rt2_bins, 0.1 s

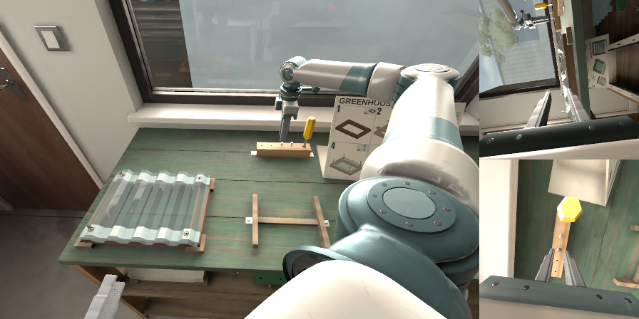R 481 -674 100, 0 0 -100, -68 74 0, 24. L 440 29 68, 67 -74 1, 0 0 -100, 40. Base. Head -45 44. Camera 110 -61 643, 51 -51 -70, -71 -71 0

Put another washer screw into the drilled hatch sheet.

0 128 129 128 128 128 128 207 128 128 128 128 128 128 175 128 128 128 128 128
